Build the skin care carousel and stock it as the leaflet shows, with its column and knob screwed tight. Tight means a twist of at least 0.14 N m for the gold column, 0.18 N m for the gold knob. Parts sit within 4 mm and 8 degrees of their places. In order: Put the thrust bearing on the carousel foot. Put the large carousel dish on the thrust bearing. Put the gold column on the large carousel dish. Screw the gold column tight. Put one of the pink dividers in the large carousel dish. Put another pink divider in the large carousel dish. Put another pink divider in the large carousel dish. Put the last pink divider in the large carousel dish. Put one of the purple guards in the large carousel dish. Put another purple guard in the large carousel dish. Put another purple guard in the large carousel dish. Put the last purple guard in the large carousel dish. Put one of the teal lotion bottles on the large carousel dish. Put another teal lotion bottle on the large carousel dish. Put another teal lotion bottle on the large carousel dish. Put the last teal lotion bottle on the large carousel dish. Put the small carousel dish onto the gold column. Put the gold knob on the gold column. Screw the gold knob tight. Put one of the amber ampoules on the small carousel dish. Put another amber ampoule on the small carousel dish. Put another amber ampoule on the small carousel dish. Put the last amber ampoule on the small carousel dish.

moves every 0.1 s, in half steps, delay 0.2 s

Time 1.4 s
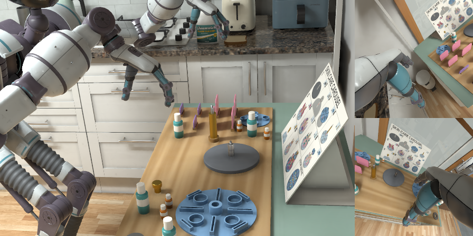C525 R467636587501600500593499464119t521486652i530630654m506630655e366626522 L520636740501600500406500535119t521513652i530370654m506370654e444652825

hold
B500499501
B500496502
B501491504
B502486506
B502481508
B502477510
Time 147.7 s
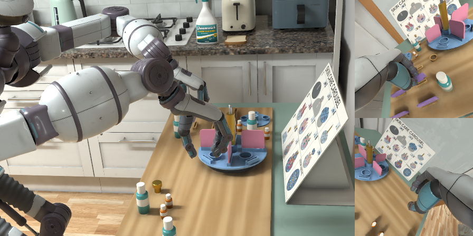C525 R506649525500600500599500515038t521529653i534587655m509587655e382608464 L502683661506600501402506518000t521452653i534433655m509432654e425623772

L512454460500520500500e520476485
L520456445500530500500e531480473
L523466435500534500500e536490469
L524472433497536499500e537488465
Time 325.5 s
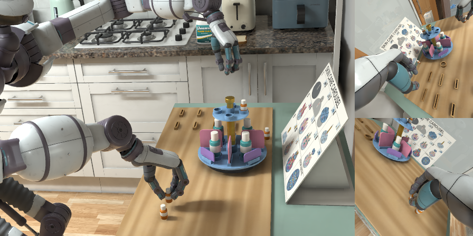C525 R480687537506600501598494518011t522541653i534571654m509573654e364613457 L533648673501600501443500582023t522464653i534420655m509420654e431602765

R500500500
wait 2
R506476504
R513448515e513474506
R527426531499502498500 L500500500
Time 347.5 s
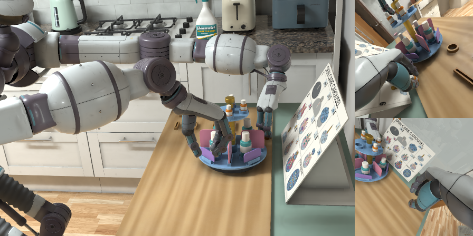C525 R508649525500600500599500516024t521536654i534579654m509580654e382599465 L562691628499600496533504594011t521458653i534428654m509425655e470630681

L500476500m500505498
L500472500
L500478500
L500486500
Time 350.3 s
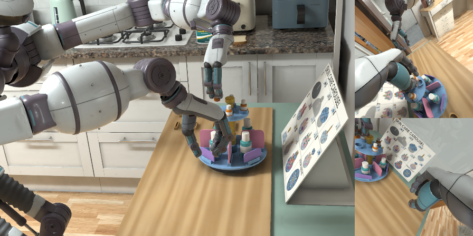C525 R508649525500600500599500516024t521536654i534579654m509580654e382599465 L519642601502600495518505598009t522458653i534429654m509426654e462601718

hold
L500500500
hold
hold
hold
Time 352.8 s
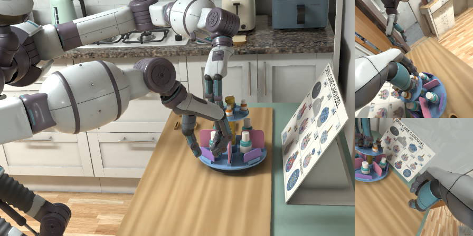C525 R508648525500600500599500516024t521536654i534579654m509580654e382599465 L520650600503600495518504598009t522458653i534429654m509426654e462605719

Lt500495499i500502500m500503499
Lt501500500i500501500m500501500
Lt500501500i500499500m500499500
hold
Lt500501500i500498500m500499500
Lm500499500
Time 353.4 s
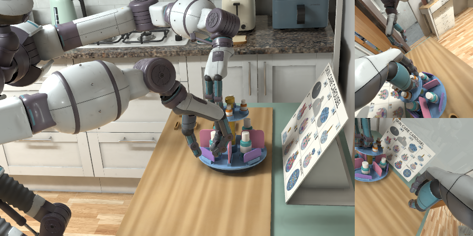C525 R508648525500600500599500516024t521536654i534579654m509580654e382599465 L520650600503600495518504598012t522459654i534428655m509425655e462605719

Lt500505500i500494500m500495500
Lt499505500i500494500m500493500
Lm500496500
Lt500501500m500499500
L500486500m500501500
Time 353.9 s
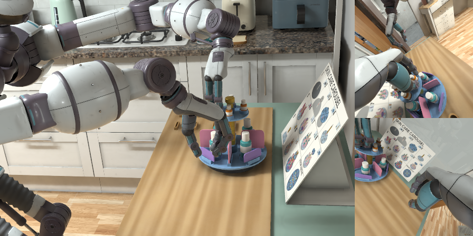C525 R508649525500600500599500516024t521536654i534579654m509580654e382599465 L520651600503600495518504598021t522463654i534423654m509421655e462605719

L500464500e499478498
L500444506500498500500i499500500e494468502
L501438516500494500500e492468509
L507442540500488500500e484470528
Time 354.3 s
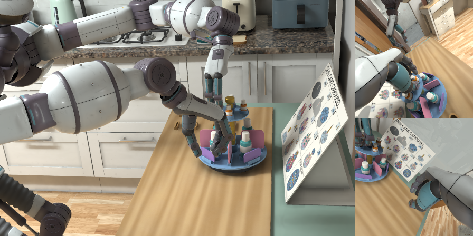C525 R508649525500600500599500516024t521536654i534579654m509580654e382599465 L520648600503600495518504598023t522464654i534421655m509420655e462604718

L512448568501480502500e473468551
L516462592503472501500e463476572
L520468603503468501500e457482580
L519484607503466501500e455492580
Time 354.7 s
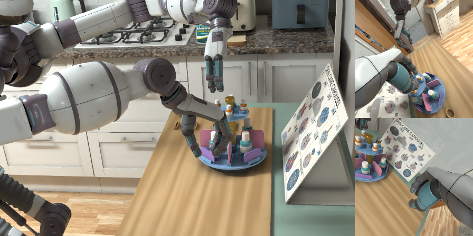C525 R508649525500600500599500516024t521536654i534579654m509580654e382599465 L521636608503600496509504600023t522464654i533421655m509420655e458597724

L520492609501466502500e453494579
L520502609503466501500e450494576
L520506609503466501500e451496569
L519514607503466501500e452502565
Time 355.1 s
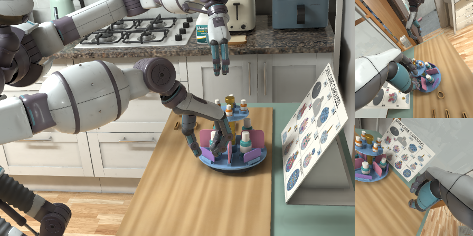C525 R508648525500600500599500516024t521536654i534579654m509580654e382599465 L524632627503600497488503599023t522464654i533421655m509420655e449594741

L519520607503466501500e455508560
L520528603503468501500e455510555
L518536593503472501500
L513542578503476501500
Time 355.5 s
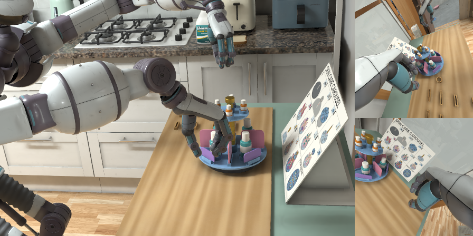C525 R508649525500600500599500516024t521536654i534579654m509580654e382599465 L528634650502600499464502593023t522464654i533421655m509420655e439595755

L511546558503480501500
L508544537500488500500
L505540521500494500500
L501528510e496506506
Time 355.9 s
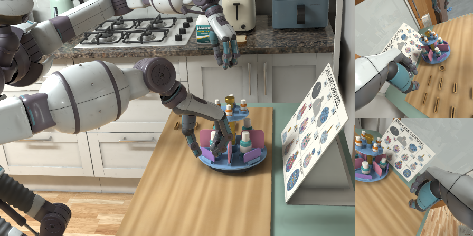C525 R508648525500600500599500516024t521536654i534579654m509580654e382599465 L531641669501600500446500584023t522464654i533421655m509420655e431599763

L501512502e498496501
hold
hold
hold
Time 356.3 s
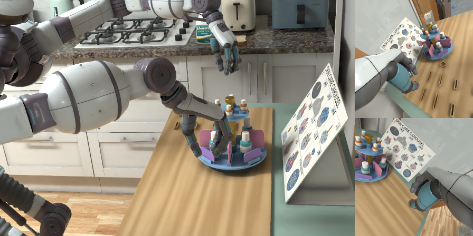C525 R508648525500600500599500516024t521536654i534579654m509580654e382599465 L532648673501600500442500582023t522464654i533421655m509420655e430601765

hold
hold
hold
hold
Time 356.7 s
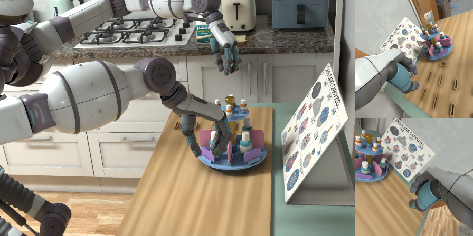C525 R508649525500600500599500516024t521536654i534579654m509580654e382599465 L532648673501600500442500582023t522464654i533421655m509420655e430600765

hold
hold
hold
hold
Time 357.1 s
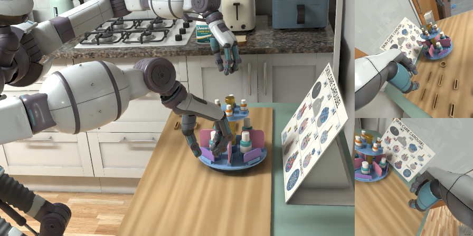C525 R508648525500600500599500516024t521536654i534579654m509580654e382599465 L532648673501600500442500582023t522464654i533421655m509420655e430600765

done
